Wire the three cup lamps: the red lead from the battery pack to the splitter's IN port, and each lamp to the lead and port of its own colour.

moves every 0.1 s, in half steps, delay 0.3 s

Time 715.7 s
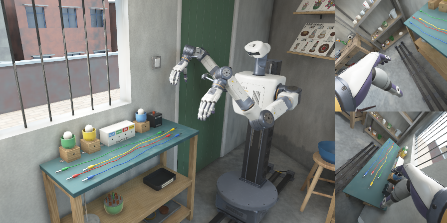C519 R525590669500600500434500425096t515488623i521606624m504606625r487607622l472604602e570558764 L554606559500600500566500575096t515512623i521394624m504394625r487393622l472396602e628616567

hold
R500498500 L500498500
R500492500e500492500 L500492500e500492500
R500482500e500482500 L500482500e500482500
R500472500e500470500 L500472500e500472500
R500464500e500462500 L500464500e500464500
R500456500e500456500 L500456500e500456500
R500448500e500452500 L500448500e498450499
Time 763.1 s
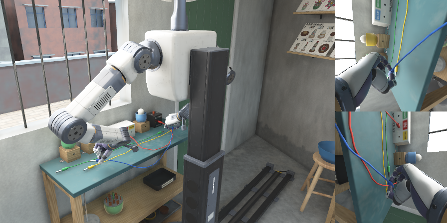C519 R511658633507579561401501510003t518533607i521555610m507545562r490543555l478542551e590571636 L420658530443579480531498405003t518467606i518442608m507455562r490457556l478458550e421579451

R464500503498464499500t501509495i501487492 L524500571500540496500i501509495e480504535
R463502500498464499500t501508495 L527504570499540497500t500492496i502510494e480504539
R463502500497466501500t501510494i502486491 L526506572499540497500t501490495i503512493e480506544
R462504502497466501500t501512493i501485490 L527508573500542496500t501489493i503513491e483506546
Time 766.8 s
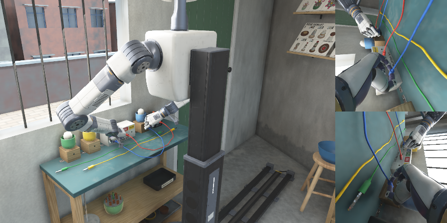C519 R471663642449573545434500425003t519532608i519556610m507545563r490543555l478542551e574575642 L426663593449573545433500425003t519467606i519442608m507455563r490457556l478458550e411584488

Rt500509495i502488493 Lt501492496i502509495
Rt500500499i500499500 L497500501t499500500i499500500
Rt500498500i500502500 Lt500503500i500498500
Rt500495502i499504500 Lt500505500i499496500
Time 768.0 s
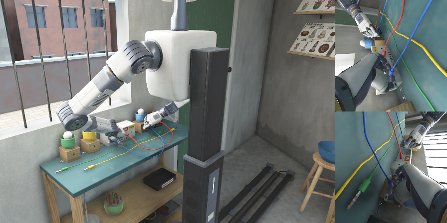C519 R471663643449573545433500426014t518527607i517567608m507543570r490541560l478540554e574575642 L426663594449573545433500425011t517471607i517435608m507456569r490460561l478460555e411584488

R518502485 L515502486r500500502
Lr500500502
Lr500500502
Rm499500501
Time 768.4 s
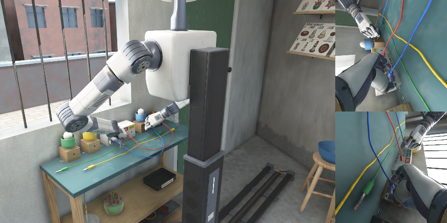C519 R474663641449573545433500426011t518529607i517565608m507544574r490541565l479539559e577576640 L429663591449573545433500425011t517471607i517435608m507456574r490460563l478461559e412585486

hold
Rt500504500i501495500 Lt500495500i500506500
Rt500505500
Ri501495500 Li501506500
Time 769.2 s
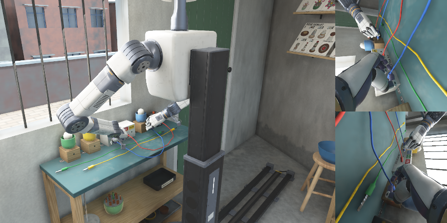C519 R475664640449573545433500426004t518533607i518561608m506544574r490540566l479539559e578576640 L430663590449573545433500425004t517467607i518440608m507456574r490460566l479461559e412585485

Rt500503500i501494499 Lt500497500
Rt500503500 Lt500501500i500501499
Rt500499499i500498499 Lt501494496i502507495m500500499r500500499l500500499
Rt500506496i501492495m500500498r500500499l500500499 Lt502487493i503513491m500500497r500500497l500500498
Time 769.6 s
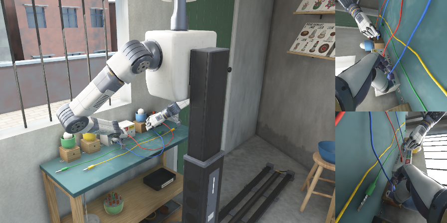C519 R475664640449573545433500426000t518535607i519555609m506544574r490540566l479539559e578576640 L430663591449573545433500425000t517465607i519446609m507456574r490460566l479461559e412585485

Rt502513492i503486491m500500497r500500497l500500497 Lt503483490i504517488l501500497
R499500502t502517490i504483488l501500497 L499500502t502484490m500500497r500500497
R494500506t502515491i503485489m500500497r500500497 L495498504t502484490m500500497r500500497l501499497
R490500510t501510495i502490493m500500497r500500497l501501497 L490498510t502488494i503513492m500500497
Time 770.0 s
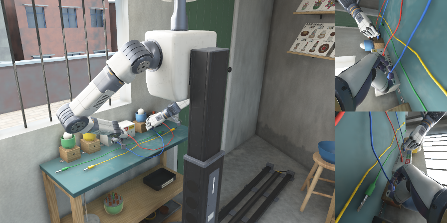C519 R475664640449573545433500426000t517536606i519553608m506543574r490540566l479539559e578576640 L430663591449573545433500425000t517464606i520447608m507456573r490460565l479461559e412585485

R482498515t501508496i502492495m500500497 L485498514t501491496i502510494m500500497r500500497l500500498
R480498519t501510496i502490495m500500497r500500497 L479496516t501489495i502512493m500500497r500499497l500500498
R478498522t501512495i502489493m500500497r500500497l500500498 L476496518t502487494i503513492m500500497l500500498
R473498526t501513494i503487492m500500497l500500498 L471498523t502485492i503514490m500500497r500499498l500499498
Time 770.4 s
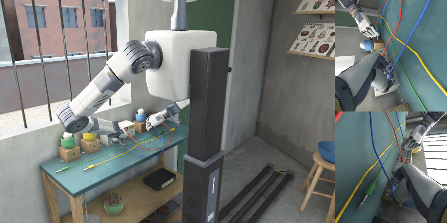C519 R475664640449573545433500425000t518537605i520551607m506544570r490540562l479539556e577576640 L430664591449573545433500425000t518463605i519448607m507456569r490460561l479460555e412585486

R471500530t501515493i503486491m500500497r500501497l500500498 L468498528t501484491i503516489m500500497r500499498l500499498
R471498530t501516492i503485490m500500497l500501498 L466496527m500499498
R477498524m500501498 L472496521r499499499l500499499
Rr499501499 Li503515490r499499499l500499499
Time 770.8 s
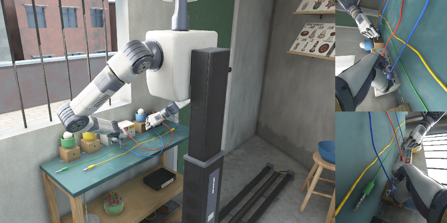C519 R473664641449574545434500425000t518537605i519551607m506544566r490540559l479540553e575576641 L429664592449573545433500426000t518463605i519448607m507456565r490459558l479460553e412585487

Rt501516492m500501499l500501499
R482496520 L479496516
R492496509r500502499 L490496506
R504496500 L500496496
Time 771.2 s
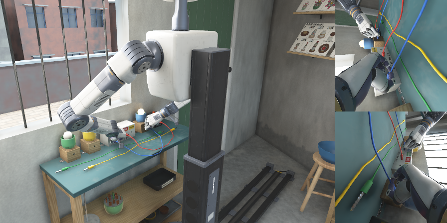C519 R471664643449574545434500425000t518537604i520551606m506544563r490541557l479541551e573576641 L427664593449573545433500426000t518463605i519449607m507455563r490458556l478459551e411584489

R505498499 L503496495
hold
hold
Rt502514493i503486491 Lt502486492i503515490m500500499r500499500
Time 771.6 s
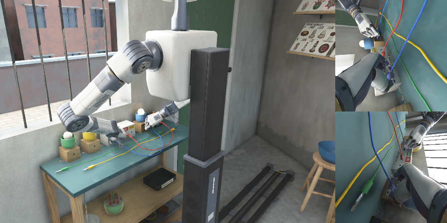C519 R472664642449573545433500425000t518537605i520551607m506545563r490543556l478542550e575576641 L427664593449573545433500425000t518463605i520449607m507455563r490458556l478458551e412585488

Rt501510495i502490494 Lt502484491i503516489
Rt500507497i501492496
Rt501508496i502491495 Lt502488494i503513492r500499499
Rt501507497i501492496 Lt501492497i502509495
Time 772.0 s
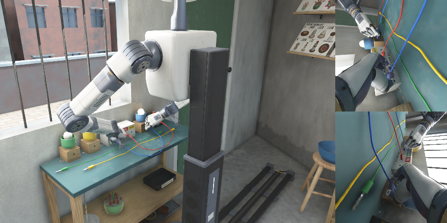C519 R472664642449573545433500426000t518538605i519552607m506545563r490543556l478542550e575576641 L427664593449573545434500425000t518463605i519448608m507455563r490458556l478458551e412585487

Lt501491496i502510494
Rt501506497i501494496m500500501r500500501l500500501 Lt501492496i502508495m500500501r500500501l500500501
Rt500500499i500502498m500498503r500499502 Lt500499498i500499497m500501504r500502503l501501503
Rt500493500i499512499m500497508r500498505l501498505 Lt500506500i499489499m499501509r500501505l501502507
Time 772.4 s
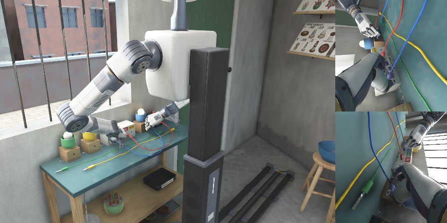C519 R472664642449573545433500426000t518537606i520552608m506545563r490543556l478542550e575576641 L427664593449573545433500425000t518463606i519448608m507455562r490457556l478458551e412585487

Rt500491502i498514500m500499507r500497509l501497508 Lt500507499i498486499m499501507r500502505l500502505
Rt500490502i498513500m500500506 Lt500510501i498486500l500501503
Rt500495501i499506501m500501505 Lt500506501i499493501m500500502r500500502l500500502
Rm500501504r500500502 Lt500503501i500498500m500500504r500500502
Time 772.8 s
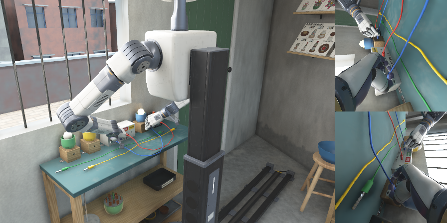C519 R472664643449573546433500426000t518536605i519555607m506543566r490542558l478541552e575576641 L427663593449573545434500425000t517464606i519445607m507456566r490458558l479460554e412585487

Rt500500499l500500501 Li500501500
Ri500499500 Lr500500502l501500502
Lr500500502
R506486494500502500500 L504486493
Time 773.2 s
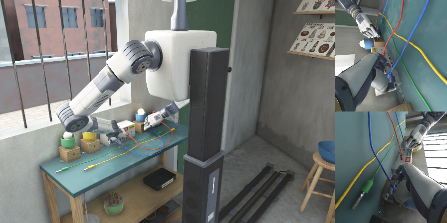C519 R472664642449573545433500426014t518527607i518567608m506543573r490540565l479539559e575576641 L427663593449573545433500425014t517473607i517432608m506457572r490459562l478461558e412585487

R517460487500508500500 L512464484500498500500
R526450483500518500500 L508452466500488500500r500501501
R531462481498530499500 L497462448501476498500e500490447
R530478480497538501500e523488497 L488478433499466497500r500501501
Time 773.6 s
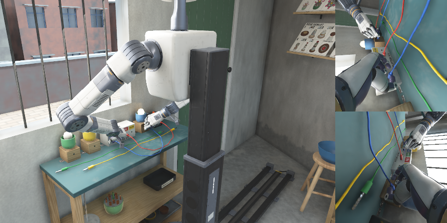C519 R473662642450573546433500426013t518527606i518567608m506544574r490540566l479539560e576575641 L428662592449573545434500425013t517473607i517433608m506457574r490459565l479461559e411584487

R529486482497540501500 L481486432499462497500
R527490485497542501500 L481490432499460497500
R525494489498542499500 L480490434501462498500
R522496490498542499500 L478492434501462498500
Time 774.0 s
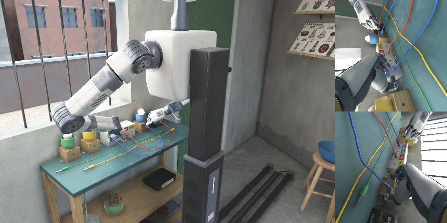C519 R479655638460574554419499442013t518527606i518567608m506544574r490540566l479539560e580569643 L427655581443574536447500415013t517473607i517433608m506457574r490460566l479461560e411582478

R519498490498542499500 L473494434501462498500
R518500492497542501500 L468498438500462500500
R515502497500542500500 L461500439498460499500e511494469
R513504498500540500500 L456502445499462497500e507492476
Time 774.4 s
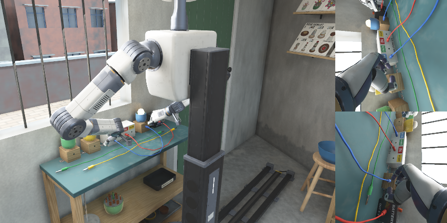C519 R485654636477575562406498467013t518527606i518567608m506544574r490540566l479539560e583571640 L423653567437575520471502404013t517473607i517433608m506457574r490460566l479461560e416582466

R512506500498542499500 L448506445499462497500e504490477
R511508501497542501500 L445512448501462498500e506494481
R510508503497542501500 L440514447500460500500
R508510507498542499500 L438514451498462499500
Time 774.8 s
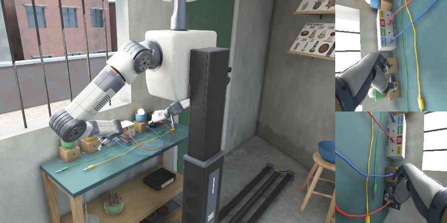C519 R488654636495576565400498495013t518527606i518567608m506544574r490540566l479539560e582577636 L415653555435576503497502400013t517473607i517433608m506457574r490460566l479461560e418581459

R506512506498542499500 L436512450499462497500
R505512507498542499500e472534477 L436512450499462497500
R508512507498542499500e471532479 L436512450501462498500
R505512507498542499500 L436514450499462497500
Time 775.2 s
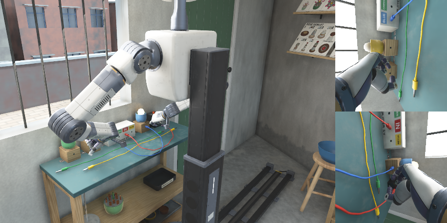C519 R491656637514577562403498524013t518527606i518567608m506544574r490540566l479539560e580584631 L403656544438577486523501403013t517473607i517433608m506457574r490460566l479461560e419580455

R505514507498542499500 L436514450499462497500
R505514507497542501500 L436512450499460497500
R507514508497542501500 L435512449500460500500e494496503
R506510506498532499500 L449510460500470500500
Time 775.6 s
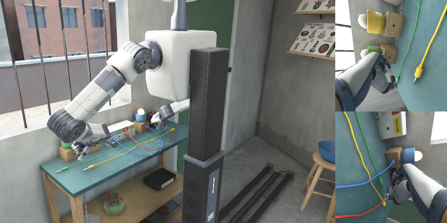C519 R493659638531578554414499550013t518527606i518567608m506544574r490540566l479539560e574591627 L391659533445578471547501412013t517473607i517433608m506457574r490460566l479461560e419579454

R502504504 L473504478500484500500
R501500503500504500500
hold
L502500501
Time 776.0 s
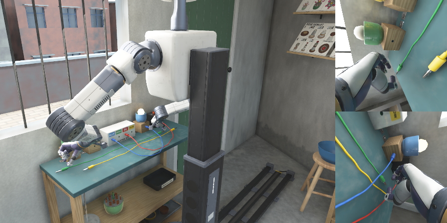C519 R495661639543579544428500570013t518527606i518567608m506544574r490540566l479539560e569596621 L380661524454579459567500425013t517473607i517433608m506457574r490460566l479461560e418578454

hold
R498500499
hold
hold
hold
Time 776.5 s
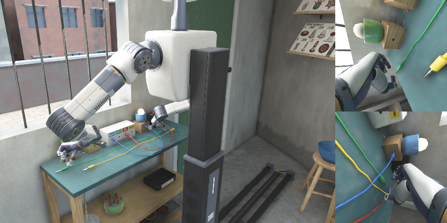C519 R495661639543579544429500570013t518527606i518567608m506544574r490540566l479539560e568597621 L380661523454579459567500426013t517473607i517433608m506457574r490460566l479461560e418578454

R491520508500502500500 L490522510498496499500
R482540515 L480542519498494499500
R483548513 L483550518
R492542507 L491542508500498500500
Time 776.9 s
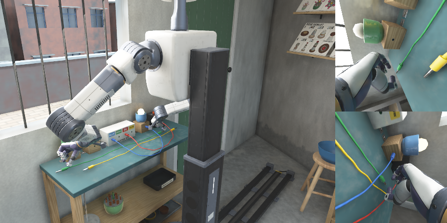C519 R495661639543579544429500570013t518527606i518567608m506544574r490540566l479539560e568597621 L380661523454579459567500426013t517473607i517433608m506457574r490460566l479461560e418578454

R500530500 L499530502
R501520498 L503520499
hold
R500504500 L500504500
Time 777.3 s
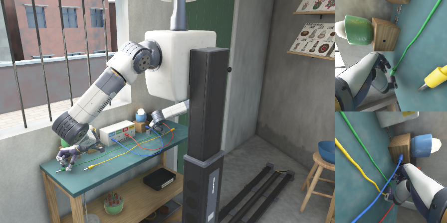C519 R492670641544579543429500571013t518527606i518567608m506544574r490540566l479539560e564599619 L377670526456579456570499428013t517473607i517433608m506457574r490460566l479461560e420584460

hold
hold
hold
hold
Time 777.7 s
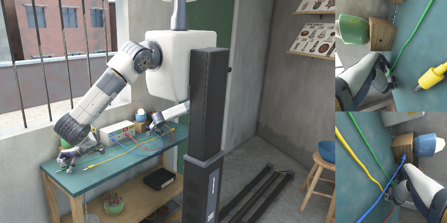C519 R492672641543579544429500571013t518527606i518567608m506544574r490540566l479539560e564600618 L377672526456579457570499428013t517473606i517433608m506457574r490460566l479461560e421585461

Rt500505500i500495500 Lt500495500i500505500
hold
Ri501495500
Ri501495500 Li501505500
Rt500501500i501495500 Lt500499500i500505500
Rt500501500i500495500 Lt500499500
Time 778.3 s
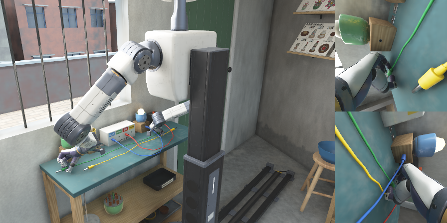C519 R492672641543579543429500571009t518530606i518564608m506544574r490540566l479539560e564600618 L377672526456579457570500428009t517470607i518436608m506457574r490460566l479461560e421585461

Rt500503500i500495500 Lt500497500i500505500
Rt500502499i500497499 Li501505500
Rt501509496i502491495m500500497r500501498l500501498 Lt501499499i501503499
Rt502515492i503485491r500500497l501500497 Lt502492495i502508495m500500498r500500498l500500498
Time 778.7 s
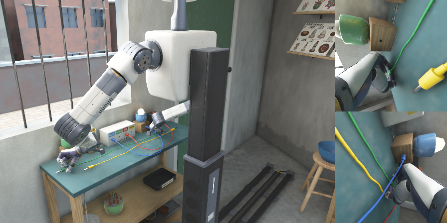C519 R492672641543579543429500571004t518532606i518559608m506544574r490540566l479539560e564600618 L377672526456579457570500428004t517468607i518440608m506457574r490460566l479461560e421585461

Rt502515492i503485491m500500497l501501497 Lt502486492i503513491m500500497r500500497
Rt502516491i503484490m500500497r500500497l501501497 Lt501486492m500500497l501500497
R499496497t502517490i503483489m500500497r500500497 L500496500t501490495i502509495m500500497r500500497
R499486497m500500497l500500498 L500484500t500494497i501506497m500500497r500500497l501499498
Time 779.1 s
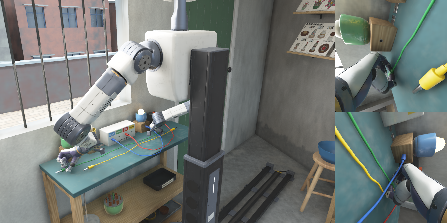C519 R492672641543579544429500571003t518534606i519558608m506544572r490541564l479539558e564600618 L377672526456579457570500428002t518467606i519442608m506457574r490460566l479461559e421585461

R501470494t501515492i503484491m500500497r500500497l500500498e505492512 L505468499m500500497l500500498
R505454487t500511495i502488494m500500497l500500498 L515454495i501506496m500500497r500500497l500500498
R506456485t500508496i502491496m500500497r500501497l500501498 L517456494m500500497l500500498
R505474491501500498500i502491495m500500497r500501497l500501498
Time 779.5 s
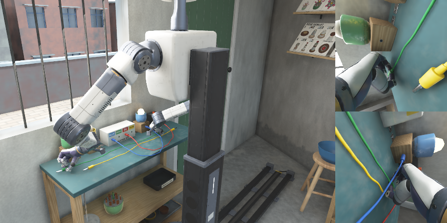C519 R492671641543579543429500571002t518534606i518558608m506544569r490540561l479540555e564600618 L377671526456579457570499428002t518466606i518442608m506457570r490460562l479460556e421585460

Rm500500497l500501498 L503494499m500500497r500499497l500499498
R498500499m500501498r499501498
Rl500501499
Rr499502499 Lm500499498r499499499l500499498
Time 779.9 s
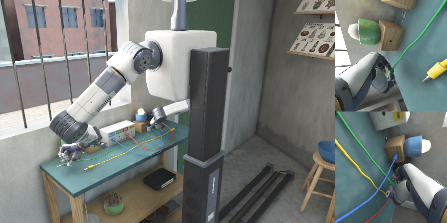C519 R493663638543579544429500571002t518534607i519558609m506544565r490541558l479541553e566598620 L380663525456579457570500428002t518466606i518442608m506457566r490460559l479460554e420582457

hold
hold
Lm500499500r500498499
R500502500
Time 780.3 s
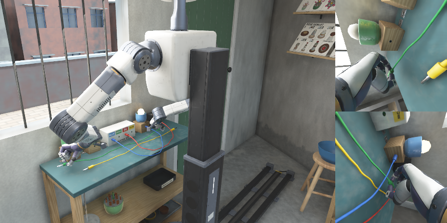C519 R493663638544578544429500571003t518534607i519558609m506545563r490542556l478542551e566598620 L380663525456579457570499428002t518466606i518442608m506456564r490459557l479459552e420582457

hold
hold
hold
R503492495500484500500 L510492499500512500500
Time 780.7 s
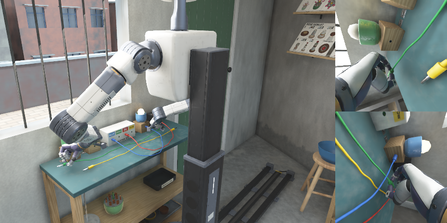C519 R493663638544578544429500571003t518534607i519558609m506545563r489543556l478542551e566598620 L380663525456579457570499428003t518466606i518442608m506455563r490457556l478458551e420582457

R506484490499468502500 L518484497501526498500
R510480487497458501500 L523478492501534498500
R510480487498458499500 L523478492501534498500
R509480489498458499500 L525480493500534500500e487456470
